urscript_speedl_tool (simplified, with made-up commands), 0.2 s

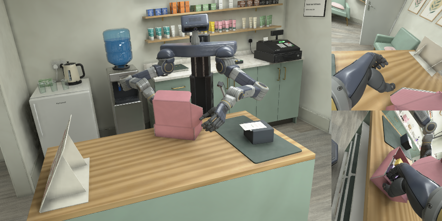R -74 637 1537, -6 97 -24, 96 0 -27, 3, tips 16 41 121, 20 60 124, 4 59 123, -13 57 121, -28 59 110. L 138 551 1253, -87 49 -2, -4 -4 100, 63, tips 15 -7 124, 21 -86 125, 4 -86 125, -13 -86 122, -28 -89 109. Base. Camera 1555, -3 35 93, 100 8 0

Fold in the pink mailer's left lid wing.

right: speedl(in_tool([0.000, 0.000, 0.000, 0.00, 0.00, 0.00]), a=5)
right: rq_move(255)
right: set_thumb([0.000, 0.000, 0.000])
right: set_index([0.000, 0.000, 0.000])
right: set_middle([0.000, 0.000, 0.000])
right: set_ring([0.000, 0.000, 0.000])
right: set_little([0.000, 0.000, 0.000])
left: speedl(in_tool([-0.018, 0.151, -0.038, 0.11, 0.11, 0.24]), a=5)
left: rq_move(87)
left: set_thumb([0.000, 0.000, 0.000])
left: set_index([0.000, 0.000, 0.000])
left: set_middle([0.000, 0.000, 0.000])
left: set_ring([0.000, 0.000, 0.000])
left: set_little([0.000, 0.000, 0.000])
set_base([0.000, 0.000, 0.00])
